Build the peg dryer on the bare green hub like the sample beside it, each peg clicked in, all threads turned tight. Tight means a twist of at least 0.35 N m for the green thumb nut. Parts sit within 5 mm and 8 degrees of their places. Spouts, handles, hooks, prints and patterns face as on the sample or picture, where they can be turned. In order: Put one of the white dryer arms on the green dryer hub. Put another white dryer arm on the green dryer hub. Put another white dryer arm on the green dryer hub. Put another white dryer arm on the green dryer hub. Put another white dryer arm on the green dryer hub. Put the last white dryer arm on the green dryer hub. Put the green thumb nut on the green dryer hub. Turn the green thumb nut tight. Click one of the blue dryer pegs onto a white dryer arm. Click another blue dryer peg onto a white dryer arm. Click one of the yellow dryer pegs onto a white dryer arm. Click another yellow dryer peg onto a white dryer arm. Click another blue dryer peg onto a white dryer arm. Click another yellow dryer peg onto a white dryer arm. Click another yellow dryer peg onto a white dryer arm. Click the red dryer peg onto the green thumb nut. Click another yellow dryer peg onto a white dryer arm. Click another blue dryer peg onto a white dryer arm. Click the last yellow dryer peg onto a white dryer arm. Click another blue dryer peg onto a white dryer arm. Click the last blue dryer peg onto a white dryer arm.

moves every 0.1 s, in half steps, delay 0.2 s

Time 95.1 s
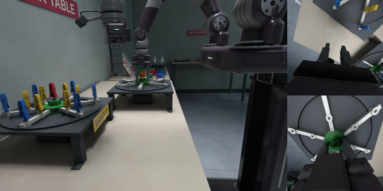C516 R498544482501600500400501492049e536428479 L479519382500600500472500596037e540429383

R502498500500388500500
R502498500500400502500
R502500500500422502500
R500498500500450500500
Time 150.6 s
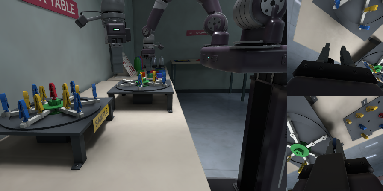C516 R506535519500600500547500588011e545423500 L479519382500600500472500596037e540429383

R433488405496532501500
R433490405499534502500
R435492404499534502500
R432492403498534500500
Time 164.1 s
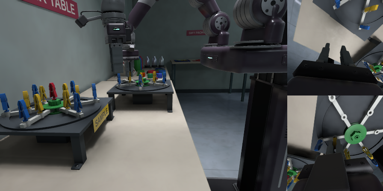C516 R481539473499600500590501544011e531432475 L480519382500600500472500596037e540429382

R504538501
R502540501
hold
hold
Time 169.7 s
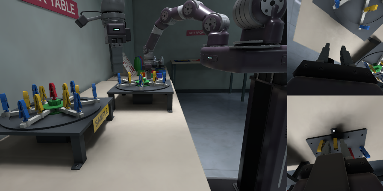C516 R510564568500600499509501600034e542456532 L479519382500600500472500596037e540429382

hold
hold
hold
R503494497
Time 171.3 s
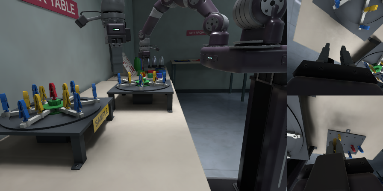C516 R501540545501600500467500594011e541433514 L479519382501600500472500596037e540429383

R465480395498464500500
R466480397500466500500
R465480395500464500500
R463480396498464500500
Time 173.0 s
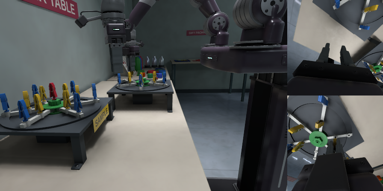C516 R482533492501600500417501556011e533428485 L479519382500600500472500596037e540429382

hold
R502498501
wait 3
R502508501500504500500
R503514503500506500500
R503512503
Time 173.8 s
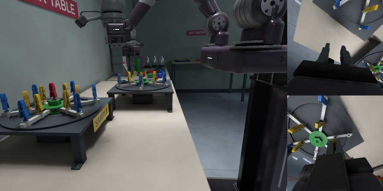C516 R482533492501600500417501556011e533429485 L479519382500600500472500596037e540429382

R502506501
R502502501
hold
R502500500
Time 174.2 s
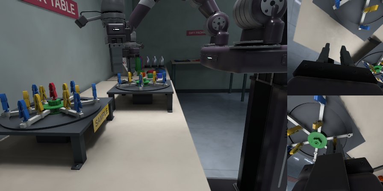C516 R482535493501600500419501558011e532430485 L479519382500600500472500596037e540429382

hold
hold
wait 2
R502500500500502500500
R501502498
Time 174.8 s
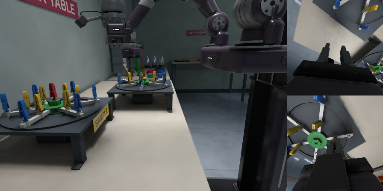C516 R482536493501600500419501558011e532430485 L479519382500600500472500596037e540429382

R501506498
R502512500
R502518500
R502524500
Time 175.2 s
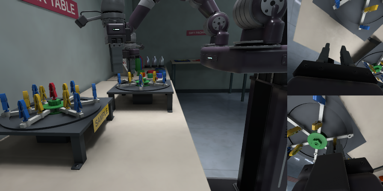C516 R482537492501600500419501559011e532431485 L479519382500600500472500596037e540429382

R502532500
R502534500
R502538500
R502540500
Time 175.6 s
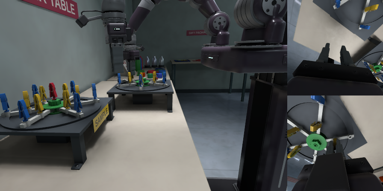C516 R482539492501600500419501559011e530432485 L480519382500600500472500596037e540429383

hold
hold
R502520500
R502502500
R501496498500496500500
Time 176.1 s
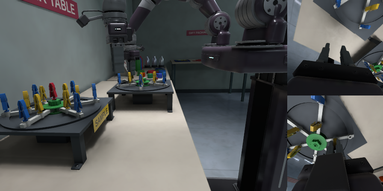C516 R482539492501600500419500559011e531432485 L480519382500600500472500596037e540429382

R499494496500492500500
R501492498
R504492499500498502500
hold
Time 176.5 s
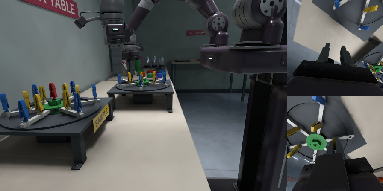C516 R482538492502600500417501556011e531432485 L479519382501600500472500596037e540429382

R502498500
hold
hold
hold
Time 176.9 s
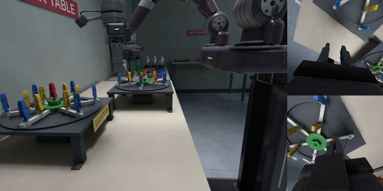C516 R482538492501600500417500556011e531431485 L479519382500600500472500596037e540429382

R502498500498500500523
hold
hold
hold
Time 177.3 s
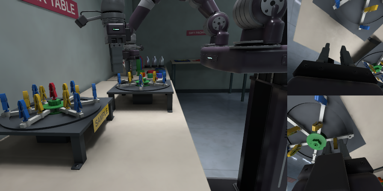C516 R482538492501600500417501556034e531431485 L479519382500600500472500596037e540429382

R502496500
R502486500
R504472501
R505452505500504500500
R507442511500510500500
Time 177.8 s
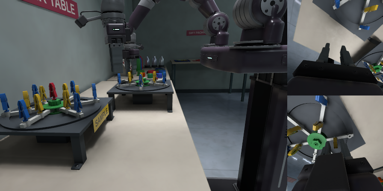C516 R482535492501600499417501556034e533429485 L479519382501600500472500596037e540429382

R514458525500516500500
R524484542500520500500
R534508566500524498500
R544520584501526498500
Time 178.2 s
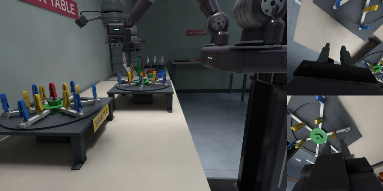C516 R484527497500600499423501564034e537424487 L479519382500600500472500596037e540429382

R549526595502530500500
R552528599500532502500
R552528599500532500500
R552528601502532500500
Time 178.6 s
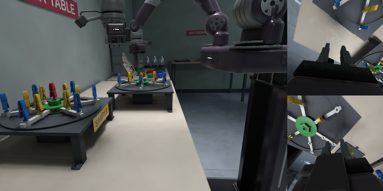C516 R494532516500600499439501579034e540425497 L479519382500600500472500596037e540429382

R553530603502532500500
R552528601502532500500
R550528601502532500500
R550528601502532500500
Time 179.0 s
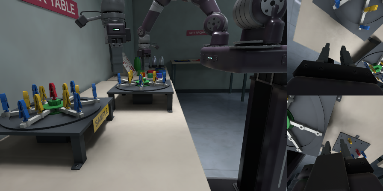C516 R505538537500600498459502591034e543429510 L479519382500600500472500596037e540429382

R550528601502532500500
R553528603502532500500
R552528601502532500500
R549526595504532499500
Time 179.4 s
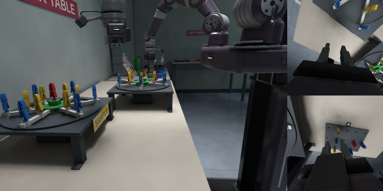C516 R515545558500600498481502598034e548436524 L479519382500600500472500596037e540429382

R542524583504528499500
R534526566502522500500
R523540544502518500500
R512554524502514500500
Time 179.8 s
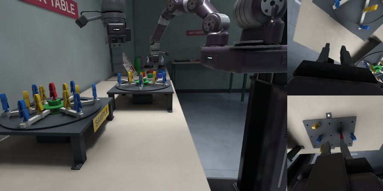C516 R524551576501600498501502600034e552445534 L479519382500600500472500596037e540429382

R504558509502510501500
R503552503
R502532500
R501514498
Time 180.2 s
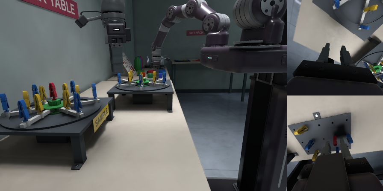C516 R526562579500600499509501600034e552454538 L479519382500600500472500596037e540429382

hold
hold
hold
hold
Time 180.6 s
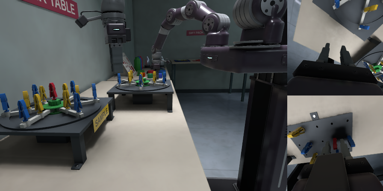C516 R526565579500600499509501600034e551456539 L479519382500600500472500596037e540429382

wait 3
R501496498500500500466
hold
hold
R501498498
R501494498
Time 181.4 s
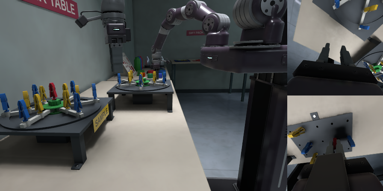C516 R526564579500600499509501600011e551456539 L479519382500600500472500596037e540429382

R501486498
R500470490
R496454476
R490442459
R485436438
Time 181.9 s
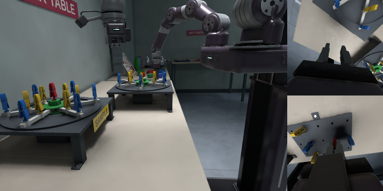C516 R525561578500600499509501600011e551450537 L479519382500600500472500596037e540429382

R480438423
R477444411
R475452403
R474462399
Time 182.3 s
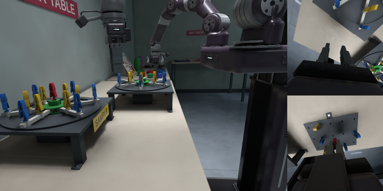C516 R521548565500600500509500600011e550437526 L479519382501600500472500596037e540429382

R474466397
R473470393
R473470393
R475472393
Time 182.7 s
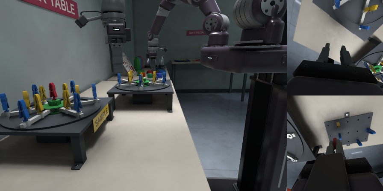C516 R516540544500600500509500600011e548427513 L479519382501600500472500596037e540429383

R473472393
R473472393
R474474395496502501500
R473474393
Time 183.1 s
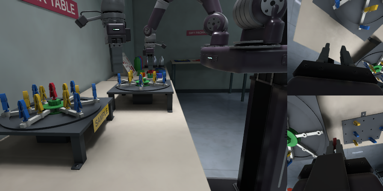C516 R510534522501600500509500600011e548421499 L479519382500600500472500596037e540429383

R471474394
R471474394
R474478397
R476484407
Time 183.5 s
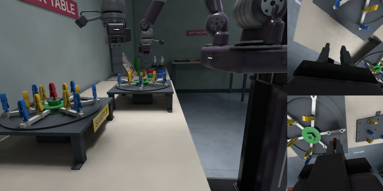C516 R503529501500600500510500600011e547418487 L479519382500600500472500596037e540429383

R481492426
R487502454
R495508477
hold
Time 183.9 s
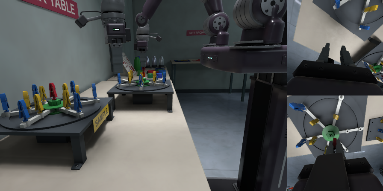C516 R499527483501600500510500600011e546418480 L479519382500600500472500596037e540429383

R501502498
hold
R502498500
hold
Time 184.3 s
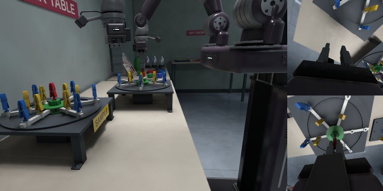C516 R498528481501600499510501600011e545418479 L479519382500600500472500596037e540429382

hold
hold
hold
R502500501
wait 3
R500506502
R499514502
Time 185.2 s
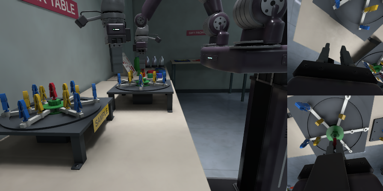C516 R498528482500600499510501600011e545418479 L479519382500600500472500596037e540429382

R499512502
R500508500
hold
hold
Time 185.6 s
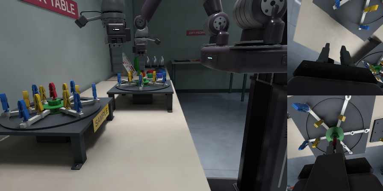C516 R497531482500600499510501600011e543420480 L479519382500600500472500596037e540429382

hold
R502500501
R502504500
R504510499
R504516499
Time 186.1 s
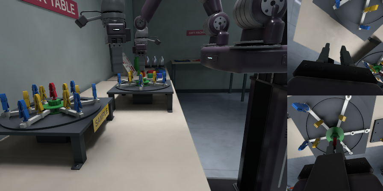C516 R498531482500600499510501600011e543420480 L479519382500600500472500596037e540429382

R502524500
R502532500
R502536500
R502540501
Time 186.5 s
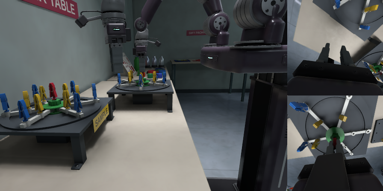C516 R498534482500600499510501600011e541422480 L480519382500600500472500596037e540429382

R502544501
hold
hold
R502522501
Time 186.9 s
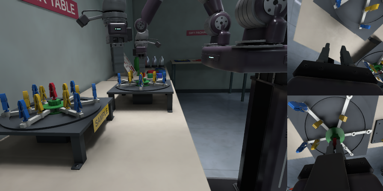C516 R498534482500600500510500600011e541422480 L480519381500600501472500596037e540429382

R502504501
R502498501
R502494500
hold
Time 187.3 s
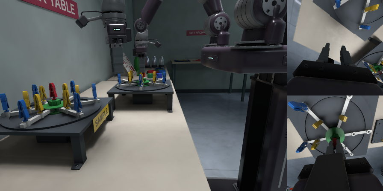C516 R498534482501600499510501600011e542422480 L479519382501600500472500596037e540429382

R504494499
hold
hold
hold
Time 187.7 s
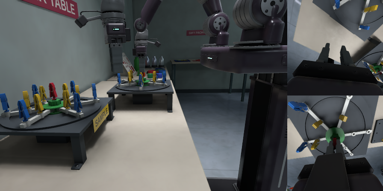C516 R498533482500600499510501600011e542421479 L479519382500600500472500596037e540429382

R502498501500500500523
hold
hold
R502498500
R502492500
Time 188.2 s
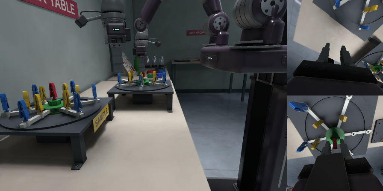C516 R498533482500600499510501600034e542421480 L479519382500600500472500596037e540429382

R502482500
R502466501
R503448503
R504450516
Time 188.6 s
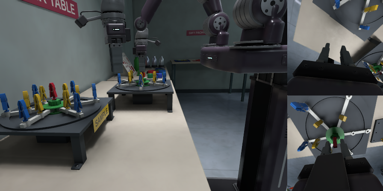C516 R498531482501600499510501600034e544419480 L479519382501600500472500596037e540429382

R505468532
R510494553
R513512575
R515528589
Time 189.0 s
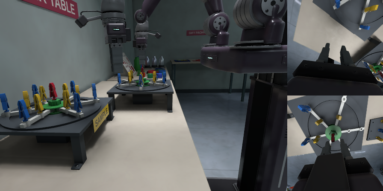C516 R499523486500600499510501600034e548416482 L479519382500600500472500596037e540429382

R516536597
R517542601
R517542601
R517544601
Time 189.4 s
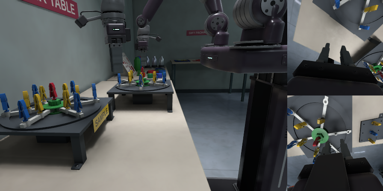C516 R501529505500600498510502600034e546420493 L479519382500600500472500596037e540429382

R517544599
R517544599
R517544599504498501500
R516544597
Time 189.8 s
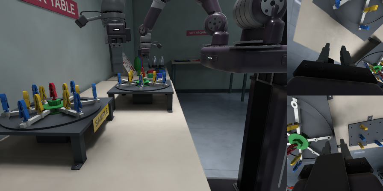C516 R505538526500600498510502600034e543428506 L479519382500600500472500596037e540429382

R516542595
R514540587502500500500
R512536571
R507540550
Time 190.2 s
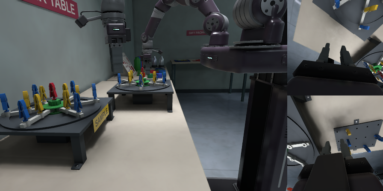C516 R508547546500600498509502600034e543437519 L479519382500600500472500596037e540429382

R504552528
R503556512
R500552502
R502538500
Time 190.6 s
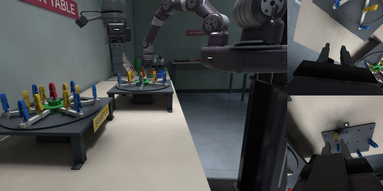C516 R509557555501600498509502600034e541447525 L479519382500600500472500596037e540429382

R501518498
R501506498
hold
hold
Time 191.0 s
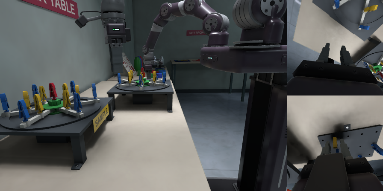C516 R509564556501600499509501600034e540451526 L479519382500600500472500596037e540429382

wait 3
R501496498
hold
hold
R501498498
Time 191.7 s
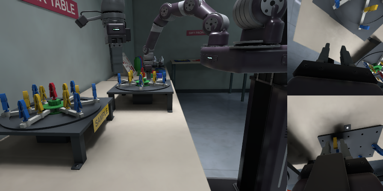C516 R509564556500600499509501600034e540451526 L479519382500600500472500596037e540429382

hold
R501498498500500500466
hold
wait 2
R501496498
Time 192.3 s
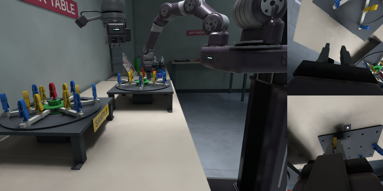C516 R509564556500600499509501600011e540451526 L479519382500600500472500596037e540429382

R501488498
R501478494
R500462482
R498448464
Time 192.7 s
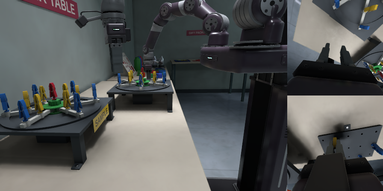C516 R509562556500600499509501600011e540449525 L479519382500600500472500596037e540429382

R493436442
R489434425
R488432412
R487432409
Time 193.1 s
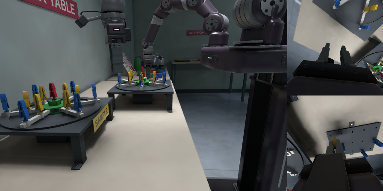C516 R507551545500600500509500600011e541438517 L479519382501600500472500596037e540429382

R486432407
R486438407
R485448401
R484462397498500500500
